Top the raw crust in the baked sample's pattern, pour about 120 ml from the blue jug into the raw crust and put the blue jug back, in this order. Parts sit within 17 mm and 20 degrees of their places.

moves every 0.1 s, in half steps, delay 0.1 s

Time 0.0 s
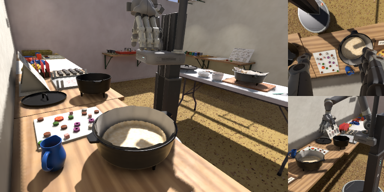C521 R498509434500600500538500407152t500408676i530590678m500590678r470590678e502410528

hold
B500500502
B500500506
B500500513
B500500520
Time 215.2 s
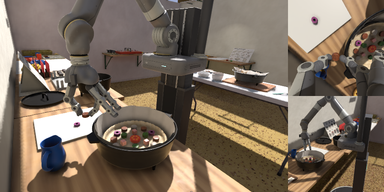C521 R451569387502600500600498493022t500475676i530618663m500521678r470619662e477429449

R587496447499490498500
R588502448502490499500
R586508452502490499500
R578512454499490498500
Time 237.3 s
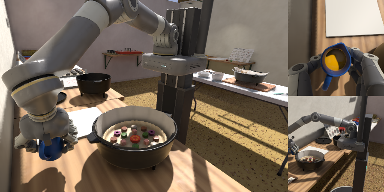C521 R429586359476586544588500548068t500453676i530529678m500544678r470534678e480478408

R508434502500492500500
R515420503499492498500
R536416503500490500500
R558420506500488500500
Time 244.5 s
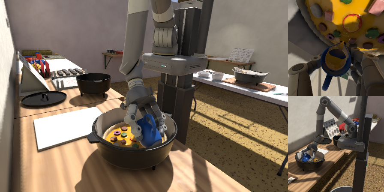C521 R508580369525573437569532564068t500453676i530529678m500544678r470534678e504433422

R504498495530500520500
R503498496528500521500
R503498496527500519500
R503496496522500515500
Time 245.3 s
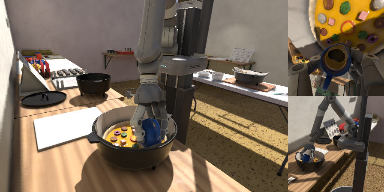C521 R509581369503594467563524574068t500453676i530529678m500544678r470534678e517424428

R498498497508500509500e423510518
R501494502510500506500e429510517
R503494505512498505500
R502496503512498505500
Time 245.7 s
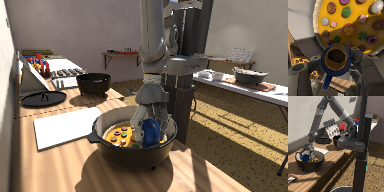C521 R508580369496597475561522576068t500453676i530529678m500544678r470534678e501426432

R500498500517500509500
R498498501522500515500
R501498502522500515500
R503498501518500513500
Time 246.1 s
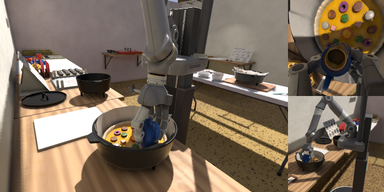C521 R508580369487599489559516579068t500453676i530529678m500544678r470534678e499429429

R501498502511500508500
hold
hold
R498498501
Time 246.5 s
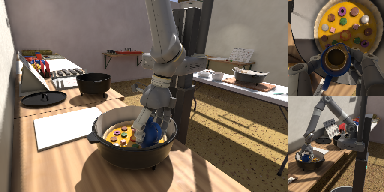C521 R508580369484599494559514580068t500453676i530529678m500544678r470534678e500431427

hold
hold
hold
hold
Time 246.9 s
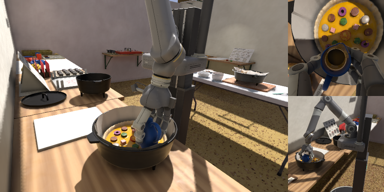C521 R508580369484599494559514580068t500453676i530529678m500544678r470534678e500430427

hold
hold
hold
hold
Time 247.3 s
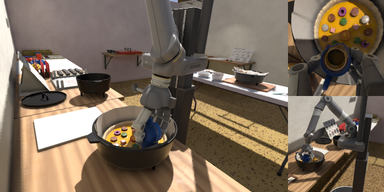C521 R508580369484599494559514580068t500453676i530529678m500544678r470534678e500430427

hold
hold
hold
hold
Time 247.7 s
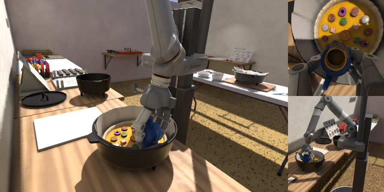C521 R508580369484599494559514580068t500453676i530529678m500544678r470534678e500430427

hold
hold
hold
hold
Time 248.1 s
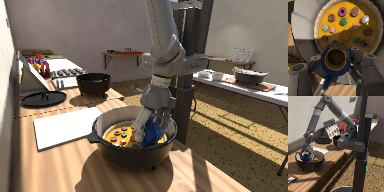C521 R508580369484599494559514580068t500453676i530529678m500544678r470534678e500430427

hold
hold
hold
R499480498506502506500
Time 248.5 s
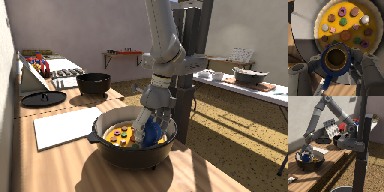C521 R508580369484599494559514580068t500453676i530529678m500544678r470534678e500430427

R496460497516504512500
R490444494522508515500
R477440492526510518500
R458442491529510518500
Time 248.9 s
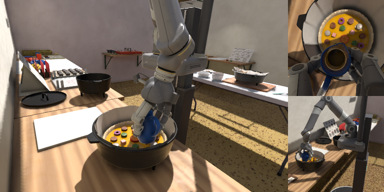C521 R505571369475597507561510579068t500453676i530529678m500544678r470534678e503430426

R441452489530510517500
R421466487529512516500
R407480485524514514500
R398490486515514510500
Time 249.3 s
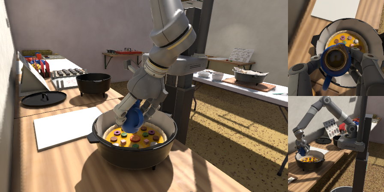C521 R491562367466589530567501575068t500453676i530529678m500544678r470534678e505434421

R395496488505512504500
R395498488501512502500
R395500488498514501500
R396500487498514501500
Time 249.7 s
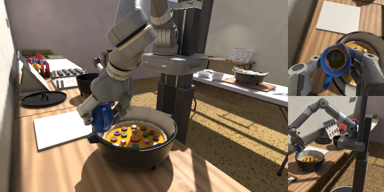C521 R468561364467587537574499567068t500453676i530529678m500544678r470534678e499441417

R396500490498512501500
R396506490500512500500
R399518488500512500500
R411540488499512503500
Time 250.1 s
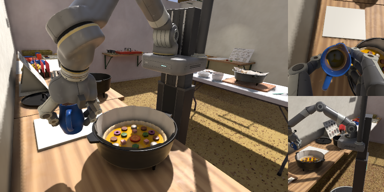C521 R442563361472587541581499558068t500453676i530529678m500544678r470534678e487454414

R426560491499512503500
R449582494498512501500
R469594497498512501500
R487592498499508503500
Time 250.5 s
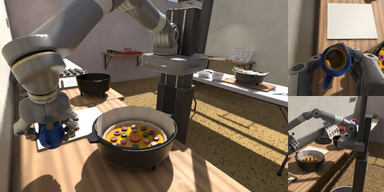C521 R430580360476587544587499550068t500453676i530529678m500544678r470534678e481473409

R499582498
R503564498498500501500
R502546499
R500526500
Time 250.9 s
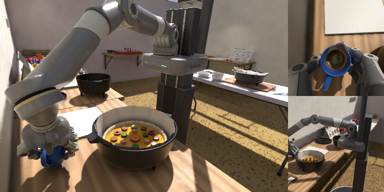C521 R429595360476586544588499548068t500453676i530529678m500544678r470534678e480485407

R500514500
hold
hold
hold
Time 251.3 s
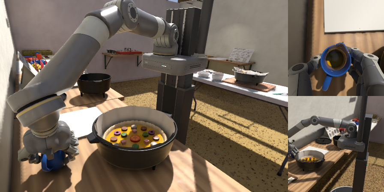C521 R429597360476587544587500549068t500453676i530529678m500544678r470534678e480486406

R503500501t500514498i500493498m500492499r500492498
Rt500505500i500497500m500497500r500497500
R500500500t500499500i500501500m500501500r500501500
Rt500498500i500502500m500502500r500502500
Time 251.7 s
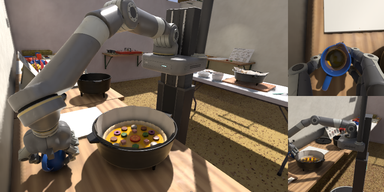C521 R429597360476587544587500549069t500452676i530530678m500544678r470535679e480486406

Rt500497500i500503500m500503500r500503500
Rt500496500i500504500m500504500r500504500
Rt500487500i500519500m500512500r500520499
Rt500489500i500523500m500510500r500518500
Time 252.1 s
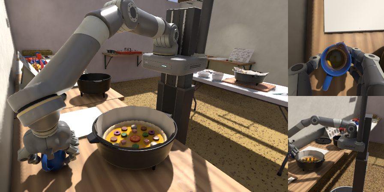C521 R429597360476587544587500549079t500447676i530536678m500550678r470541679e480486406

Rt500494500m500505500
Rt500501500
R502496499t500502500
R503482494i500501500
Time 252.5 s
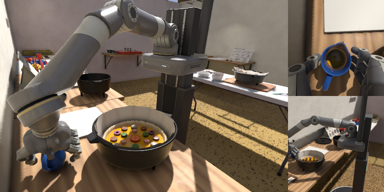C521 R429597359476587544587500549090t500442676i530555678m500555678r470555679e480486406

R507462487
R511438478
R517420472
R517416470
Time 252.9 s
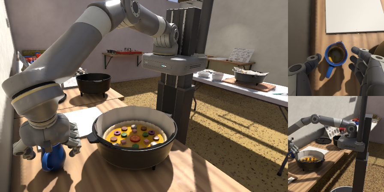C521 R431587356476587543587500549090t500442676i530555678m500555678r470555679e482482406

R517422472
R512438480
R509454483
R504476491
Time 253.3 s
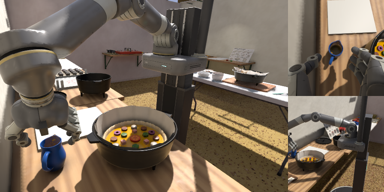C521 R435570350476587543587500549090t500442676i530555678m500555678r470555679e487475405

hold
hold
hold
hold
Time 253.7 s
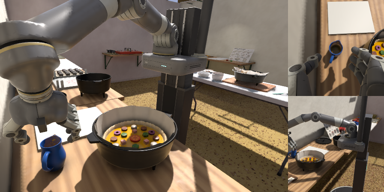C521 R435570350476587544587500549090t500442676i530555678m500555678r470555679e487475405

hold
hold
hold
hold
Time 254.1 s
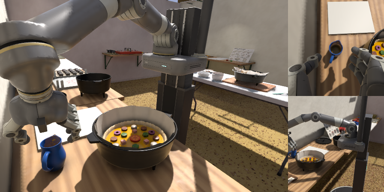C521 R435570350476587544587500549090t500442676i530555678m500555678r470555679e487475405

hold
R500498500
hold
hold
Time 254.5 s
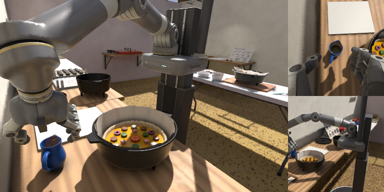C521 R435569350476587544587500549090t500442676i530555678m500555678r470555679e487475405

hold
hold
hold
hold
